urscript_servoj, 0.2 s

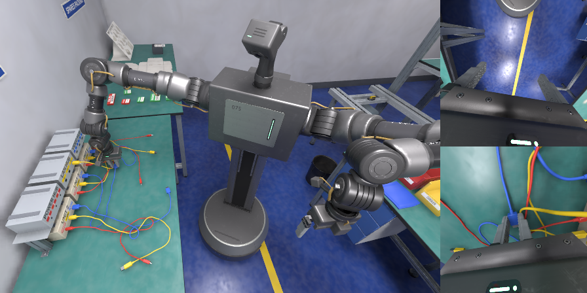R joints -49 111 -14 98 -29 6 -103, 280 -656 25, -7 -5 -100, 54 -84 0, 19. L joints 133 44 -117 133 -73 25 -156, 401 292 312, 0 0 -100, -49 87 0, 110. Torso joints 787. Camera 735 77 883, -67 -22 -71, -35 93 5
servoj([-0.8542, 1.9427, -0.2425, 1.7060, -0.5127, 0.0993, -1.8055]) # right
rq_move(212) # right
servoj([2.3209, 0.7740, -2.0475, 2.3178, -1.2736, 0.4280, -2.7222]) # left
rq_move(0) # left
set_torso([0.787])

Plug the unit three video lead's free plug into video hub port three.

servoj([-0.7939, 1.9536, -0.2874, 1.7235, -0.5235, 0.1085, -1.8037]) # right
rq_move(255) # right
